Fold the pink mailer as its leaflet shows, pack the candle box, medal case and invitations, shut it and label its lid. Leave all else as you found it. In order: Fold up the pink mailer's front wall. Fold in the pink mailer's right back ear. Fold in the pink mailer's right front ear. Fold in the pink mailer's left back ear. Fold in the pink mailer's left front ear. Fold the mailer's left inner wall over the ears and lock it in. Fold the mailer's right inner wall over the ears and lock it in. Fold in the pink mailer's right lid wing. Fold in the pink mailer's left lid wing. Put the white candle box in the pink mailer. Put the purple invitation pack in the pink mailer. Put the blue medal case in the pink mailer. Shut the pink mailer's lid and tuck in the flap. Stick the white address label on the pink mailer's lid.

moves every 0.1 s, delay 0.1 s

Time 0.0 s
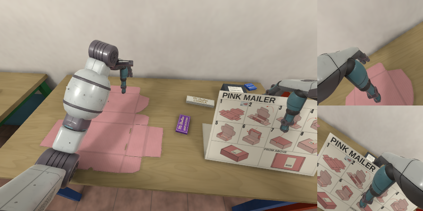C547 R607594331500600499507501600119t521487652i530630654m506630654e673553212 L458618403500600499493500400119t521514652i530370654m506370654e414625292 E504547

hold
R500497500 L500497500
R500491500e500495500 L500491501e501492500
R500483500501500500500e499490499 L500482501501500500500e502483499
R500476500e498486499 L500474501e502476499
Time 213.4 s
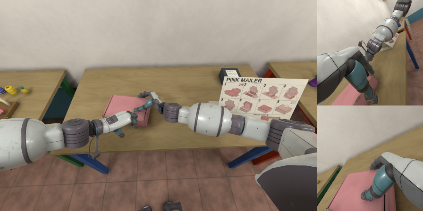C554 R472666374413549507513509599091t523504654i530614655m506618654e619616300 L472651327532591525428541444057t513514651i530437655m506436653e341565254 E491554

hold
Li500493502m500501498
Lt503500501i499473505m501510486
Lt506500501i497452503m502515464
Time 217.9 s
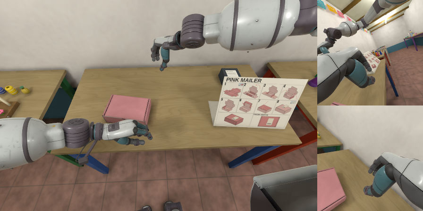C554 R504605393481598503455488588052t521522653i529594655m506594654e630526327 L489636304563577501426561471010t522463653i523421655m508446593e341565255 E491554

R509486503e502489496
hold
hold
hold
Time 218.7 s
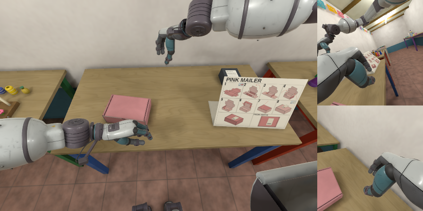C554 R508599394484599502457491590052t521522653i529594655m506594654e632519325 L489636304563577501426561471010t522463653i523421655m508446593e341565255 E491554

hold
hold
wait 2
B502496499
B504491497
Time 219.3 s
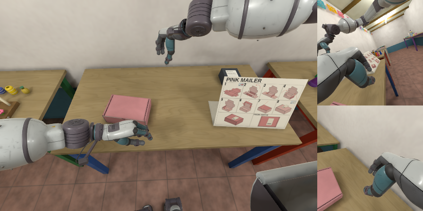C554 R508599394484599502457491590052t521522653i529594655m506594654e632519324 L489637304563577501426561471010t522463653i523421655m508446593e341565255 E491554

B506486495
B507482493
B509477492
B511472491
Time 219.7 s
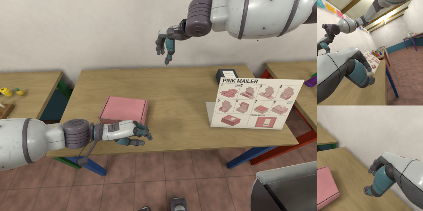C554 R508599394484599502457491590052t521522653i529594655m506594654e632519325 L489637304563577501426561471010t522463653i523421655m508446593e342565255 E491554

B512469490
B513467488
B514465487
B515463487
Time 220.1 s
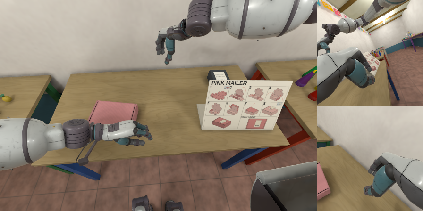C554 R508599394484599502457491590052t521522653i529594655m506594654e632519325 L489637304563577501426561471010t522463653i523421655m508446593e341565255 E491554

B515462487
B515462487
B514462487
B514463487
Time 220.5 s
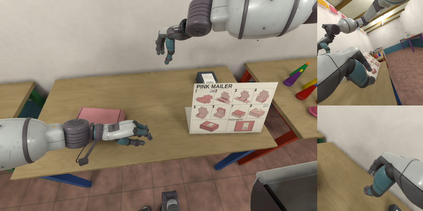C554 R508599394483599502457491590052t521522653i529594655m506594654e632519324 L489637304563577501426561471010t522463653i523421655m508446593e341565255 E491554

B513466488
B513469489
B511472490
B510475492
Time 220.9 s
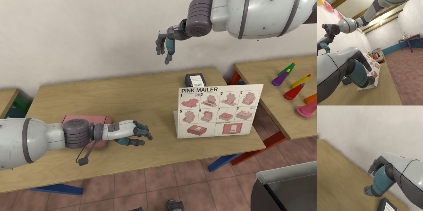C554 R508599394483599502457491590052t521522653i529594655m506594654e631519324 L489637304563578501426561471010t522463653i523421655m508446593e341565255 E491554

B508480493
B506485495
B504490496
B502494498
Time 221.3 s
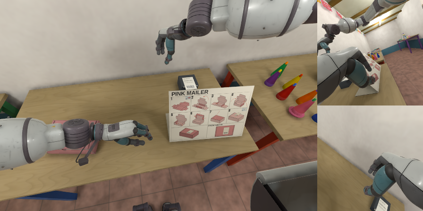C554 R508599394483599502457491590052t521522653i529594655m506594654e631519324 L489637304563578501426561471010t522463653i523421655m508446593e341565254 E491554

hold
hold
hold
hold
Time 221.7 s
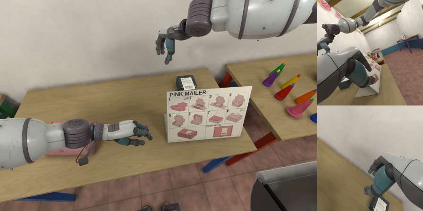C554 R508599394483599502457491590052t521522653i529594655m506594654e632519324 L489637304563577501426561471010t522463653i523421655m508446593e341565255 E491554

hold
L501501504500499500500
L502505521503496498500
L503510539506492496500
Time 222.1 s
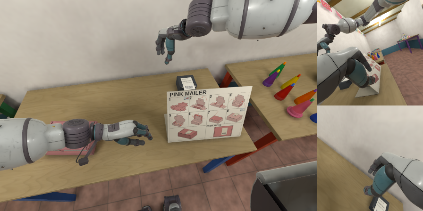C554 R508599394484599502457491590052t521522653i529594655m506594654e632519324 L489637305563577501426561471010t522463653i523421655m508446593e341566255 E491554

L503513550508489495500
L503513553508488494500
L504513555509488494500
L505514557509487494500
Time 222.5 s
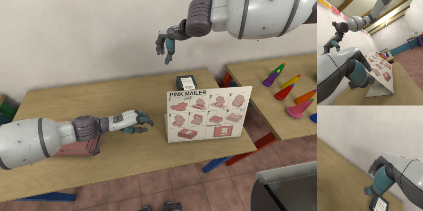C554 R508599394484599502457491590052t521522653i529594655m506594654e632519324 L491641324567572516434568468010t522463653i523421655m508446593e346582253 E491554

L505515558509486494500
L506516559509486494500
L512515557509488495500
L520515553508490495500
